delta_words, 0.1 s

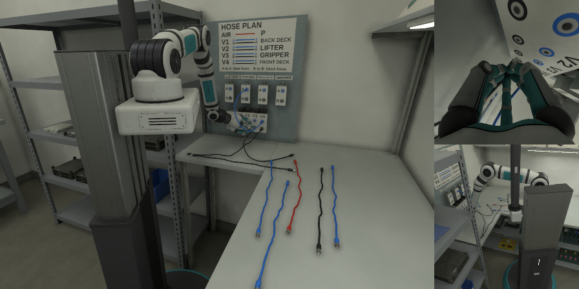R 179 433 1306, 84 49 26, 55 -70 -47, 11, tips 0 -13 146, 12 -4 147, 8 11 147, -8 11 147, -12 -4 146. Base. Camera 530, -1 37 93, 100 2 0

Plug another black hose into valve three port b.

R right 2 away 1 tipnear 1 close 3i499500500m500500500r502483491l502513497 B500500500
